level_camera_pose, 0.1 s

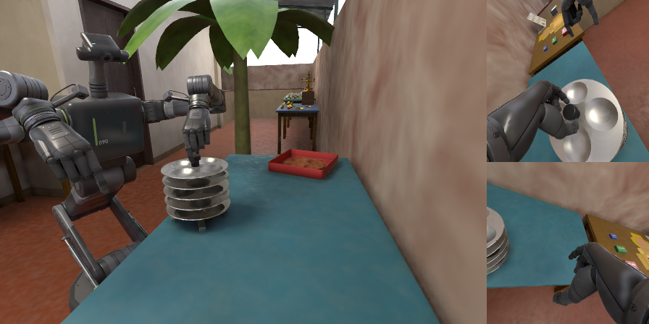R -325 194 508, 13 98 17, 80 0 -61, 56, tips 15 -1 124, 15 95 125, 6 44 74, -10 40 66, -22 39 59. L -152 206 739, 1 100 0, 4 0 100, 27, tips 15 -17 124, 15 -75 125, 6 -43 71, -10 -40 62, -22 -39 55. Base. Camera 407, -1 30 96, 100 3 0
R419548377513598517580500439056t500500500i500500500m500500500r500500500l500500500 L462551435501600500504500600027t500500500i500500500m500500500r500500500l500500500 B500500500

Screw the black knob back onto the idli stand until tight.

R419549377513598517580500439056i500499500l500500499 L462551434501600501460500592027t500499500m500500503r500500501l500500501
